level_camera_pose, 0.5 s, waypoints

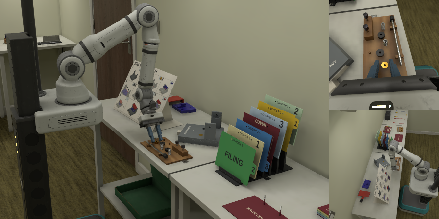R -36 823 1864, 27 79 -55, -89 -1 -45, 29. Base. Camera 850, 0 34 94, 100 0 0
R491706716527579445411499455029 B500500500

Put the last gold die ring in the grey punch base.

R491706716527579445411499455014
